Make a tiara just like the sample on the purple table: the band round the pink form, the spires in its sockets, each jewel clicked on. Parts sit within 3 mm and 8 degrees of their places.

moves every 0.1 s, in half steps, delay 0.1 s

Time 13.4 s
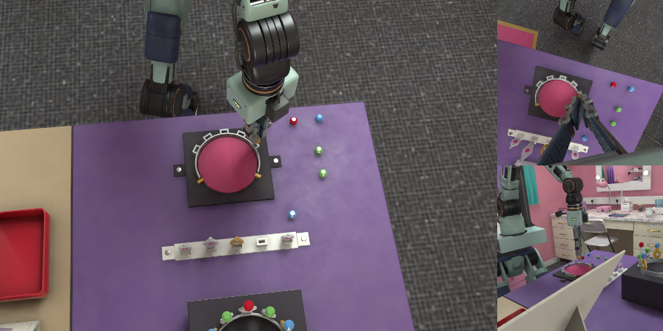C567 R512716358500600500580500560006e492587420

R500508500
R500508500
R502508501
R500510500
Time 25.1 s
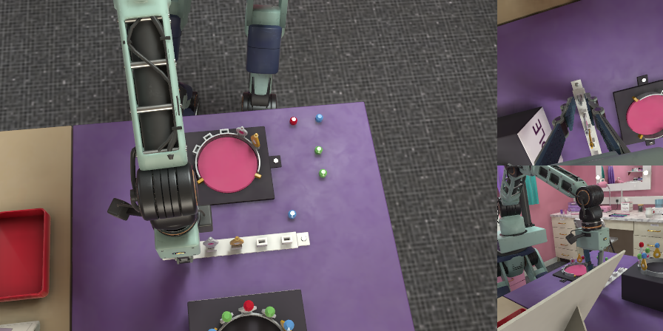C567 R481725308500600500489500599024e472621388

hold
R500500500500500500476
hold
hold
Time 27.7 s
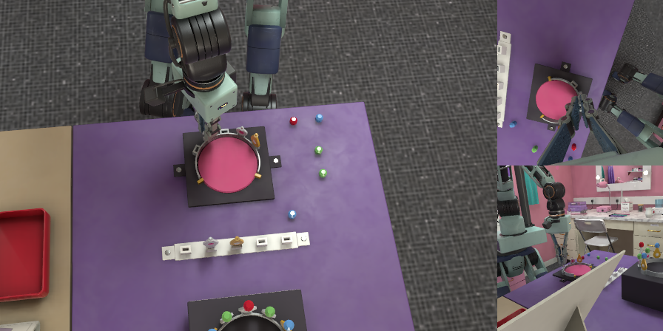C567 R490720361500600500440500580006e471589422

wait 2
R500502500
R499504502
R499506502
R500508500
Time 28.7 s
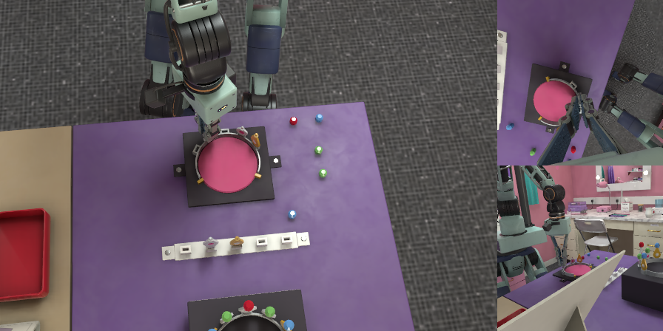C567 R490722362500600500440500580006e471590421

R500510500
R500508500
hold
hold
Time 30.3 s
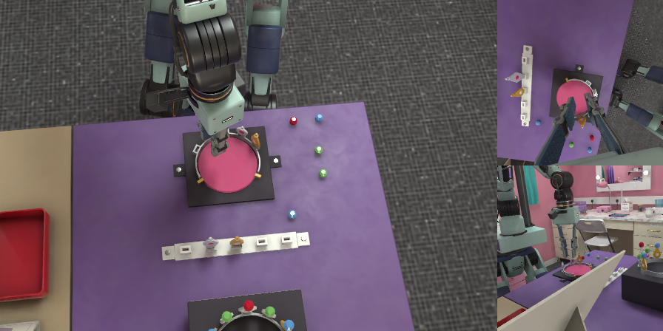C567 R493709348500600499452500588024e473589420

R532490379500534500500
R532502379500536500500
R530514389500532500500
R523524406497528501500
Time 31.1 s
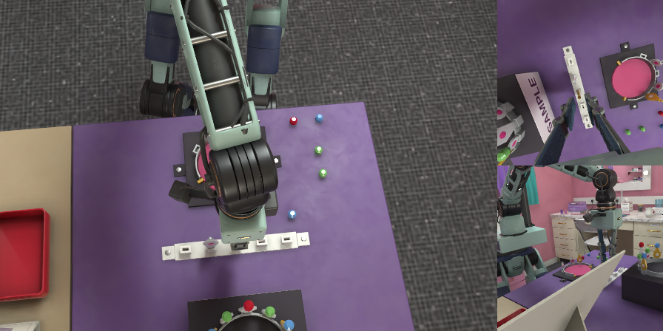C567 R503714310500600501488499599024e482615390

hold
hold
R498508499
R500516500
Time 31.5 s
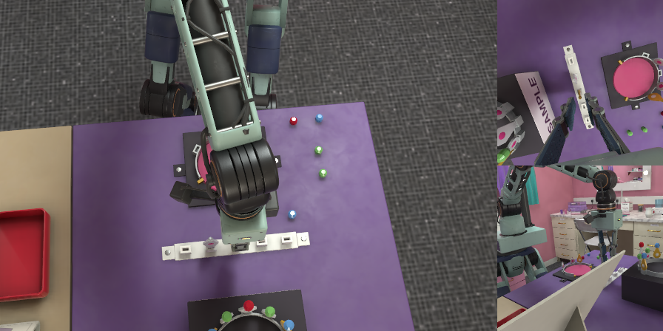C567 R504714310500600500488500599024e482615390

R500528500
R500534500
R500528500
R500516500
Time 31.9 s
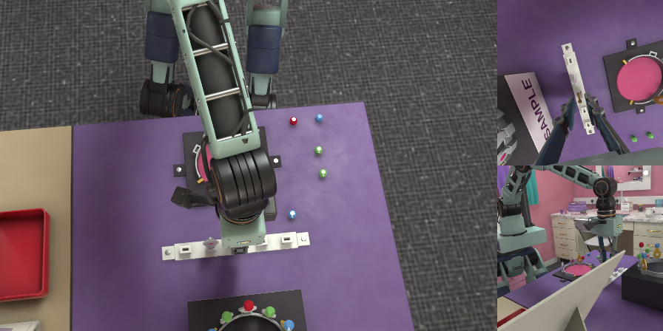C567 R503720310500600500488500599024e482617389

R500506500
hold
hold
R500500500500500500476
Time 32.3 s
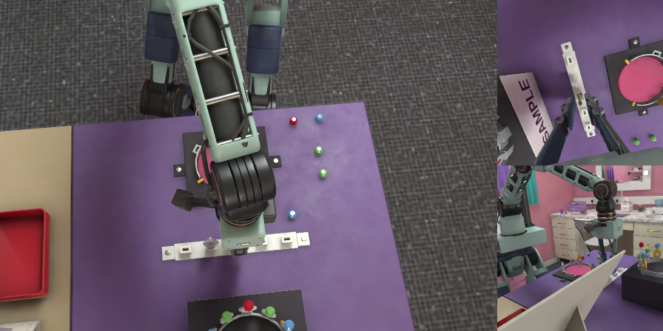C567 R503721310500600500488500599024e482618388

hold
hold
hold
hold
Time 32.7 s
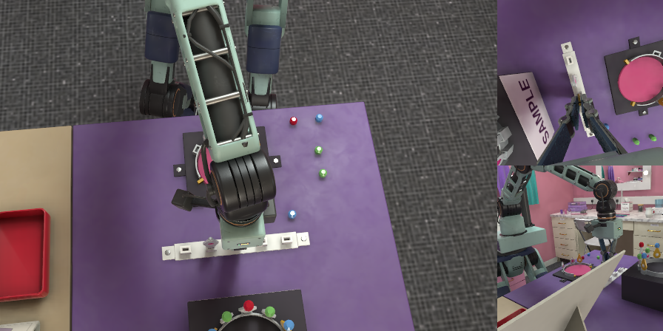C567 R503721310500600500488500599006e482618388

hold
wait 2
R500488500
R498474504500498500500
R490466524500486500500
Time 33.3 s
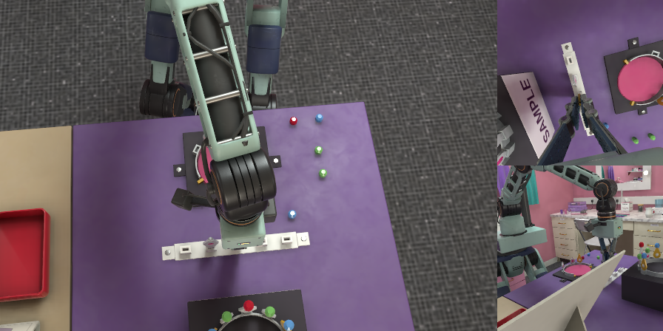C567 R504720310500600500488500599006e482617388

R481466546500470500500
R473470567500456500500
R467480581501446498500
R464488587503442499500
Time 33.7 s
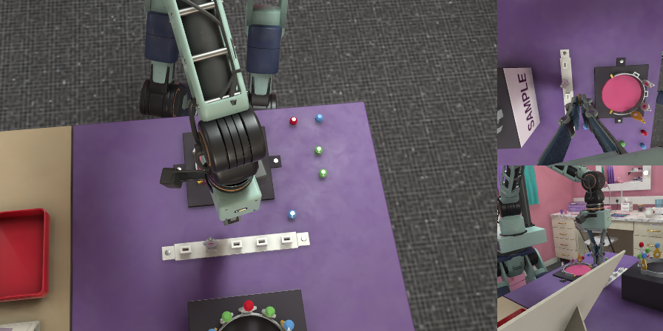C567 R498713324500600499458501591006e475604400

R463494586502442501500
R463498586502442501500
R464500587502442501500
R466506583502444501500
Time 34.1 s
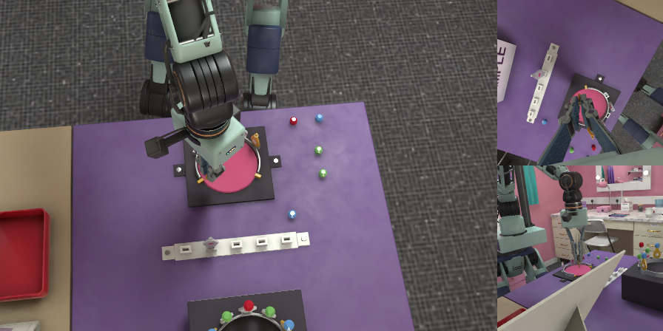C567 R491712340500600499427500568006e470597410

R470512572503452499500
R478518549503466499500
R486520529502480501500
R495514513502490501500
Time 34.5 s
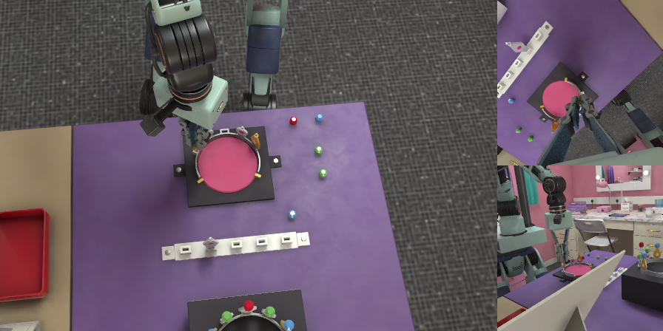C567 R485715354500600500409500541006e465591421

hold
R500500500
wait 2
R500502500
R499504502500502500500
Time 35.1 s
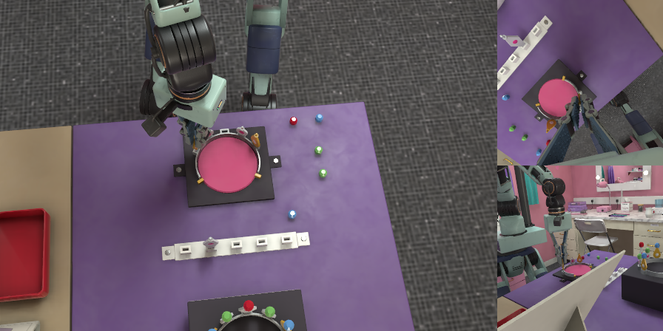C567 R485716355500600500408500539006e464592421

R499508502
R500508500
R500508500
R500508500
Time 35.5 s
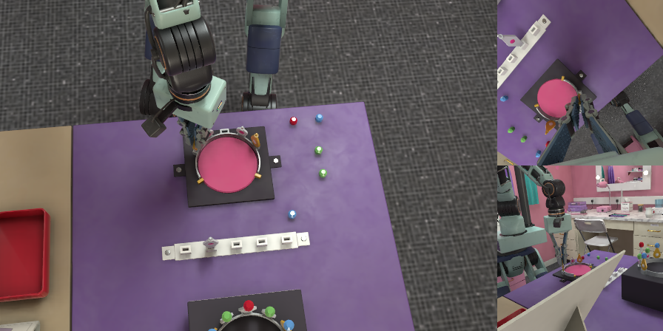C567 R485717355500600500408500540006e464592420

R501508498
R501510498
R500508500
R500508500
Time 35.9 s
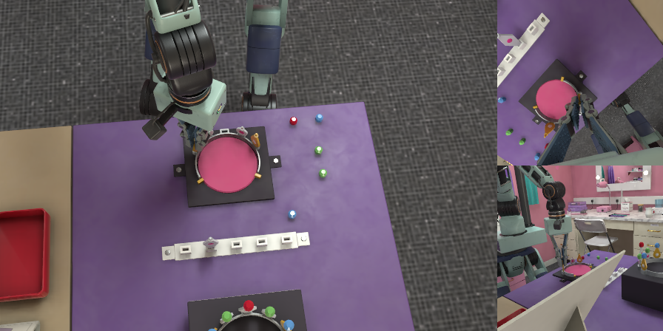C567 R485720355500600500408500540006e464593419

hold
hold
hold
R500502500498500499518
hold
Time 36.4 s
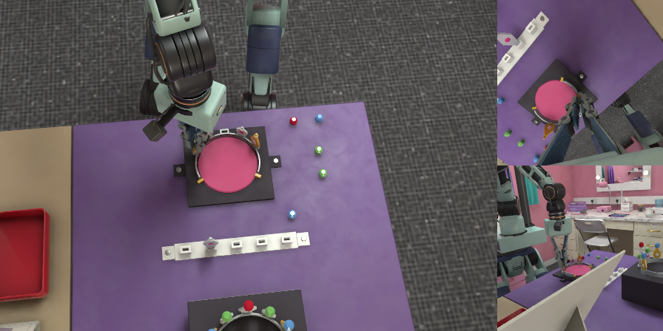C567 R485720355500600500408500540006e464593418

R500502500500500500500
R500500500
hold
hold
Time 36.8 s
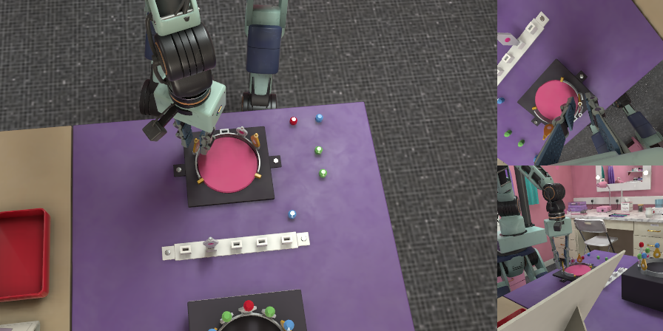C567 R485721355500600500408500540024e464593418

hold
hold
R500472496500502500500
R502442486500510500500
R508432454500530500500
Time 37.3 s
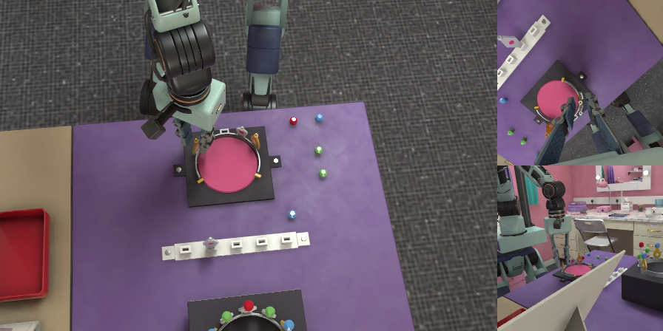C567 R485714353500600499410500543024e465591421

R515442422502550501500
R517462405503560499500
R516480403500564500500
R517494401500566500500
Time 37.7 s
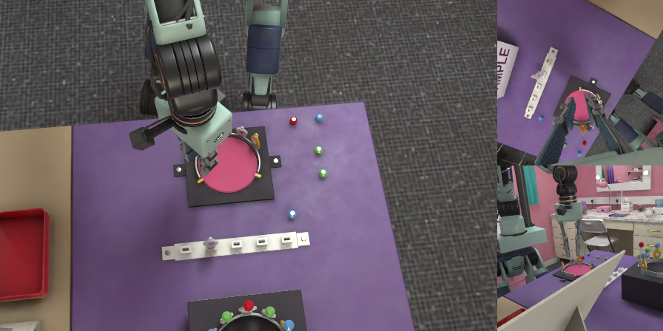C567 R488705337500600500431500572024e468594415

R519502402500564500500
R515510405497562501500
R515518411497558501500
R512524434498542499500
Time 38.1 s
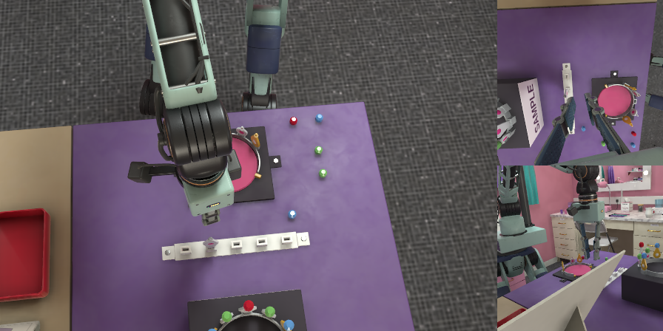C567 R491706316500600500472500596024e474606399

R507526462498524499500
R501516483497510501500
R500506496
hold
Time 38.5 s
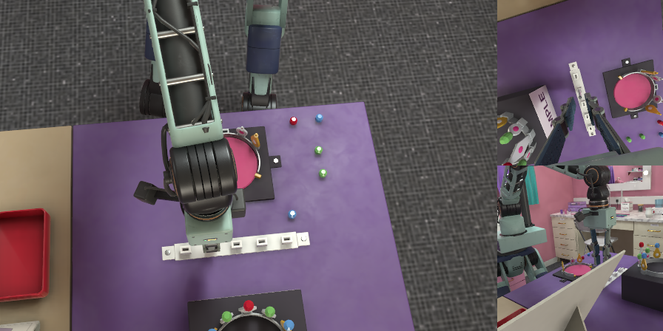C567 R492710309500600500488500599024e477614391

hold
R500508500
R500516500
R500528500
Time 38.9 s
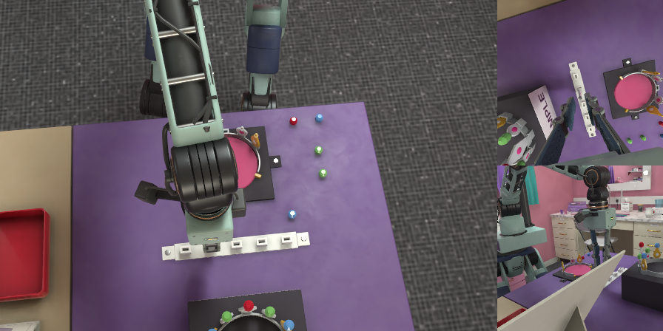C567 R492711309500600500488500599024e477614391

R500534500
R500528500
R500518500
hold
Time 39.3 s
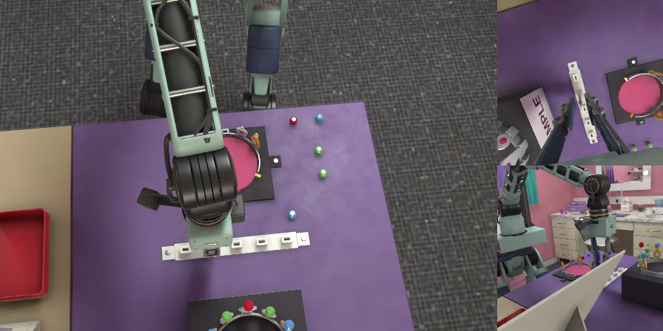C567 R492717309500600500488500599024e477616390

hold
R500500500
R500500500500502500476
hold
R500500500500500500500
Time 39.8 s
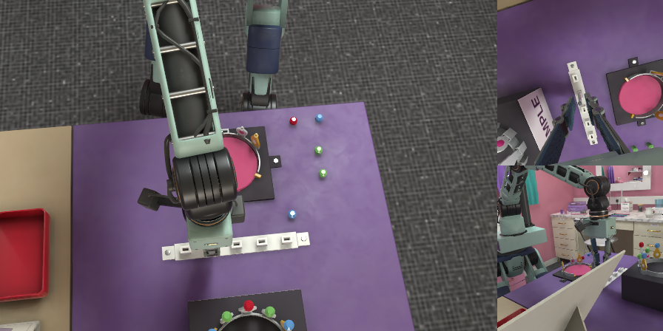C567 R492718309500600500489500599024e477617390

hold
hold
hold
hold
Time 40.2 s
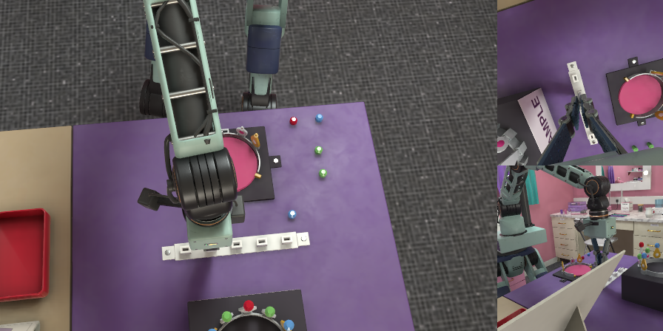C567 R492718309500600500489500599006e477617390

hold
R500488500
R500474504
R502466527
R507466552
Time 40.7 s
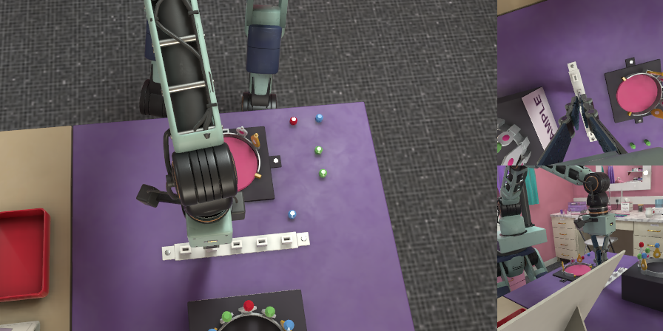C567 R492714310500600500489500599006e477615391

R510472582
R510480603e490428572
R510486612
R509492614
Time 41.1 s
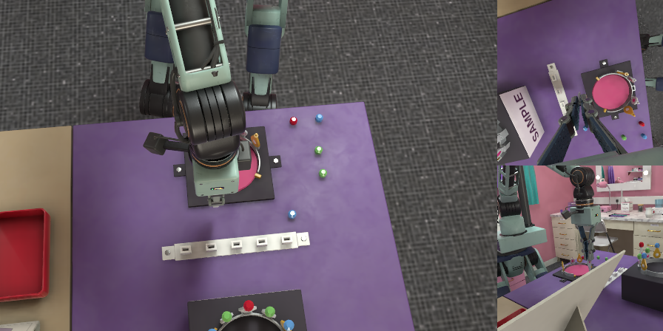C567 R494709329500600498489502599006e476601403

R511498615
R510500612
R510506601
R508512585
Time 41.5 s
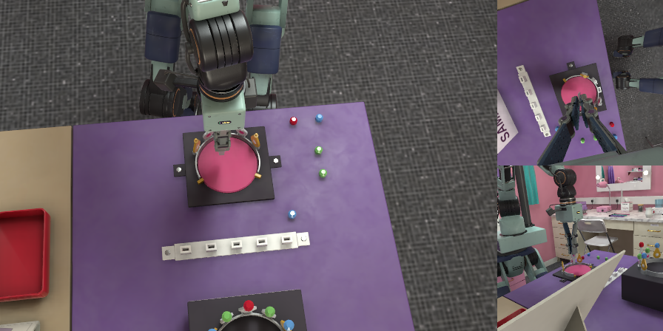C567 R497709353500600499489501599006e478588421

R505518556
R502518531
R501512513
R501504503
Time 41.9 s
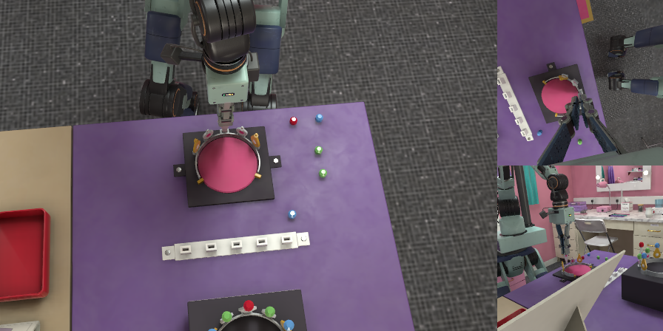C567 R498712364500600500489500599006e480584428

hold
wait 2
R500502500
R498504499502502501500
R498506499
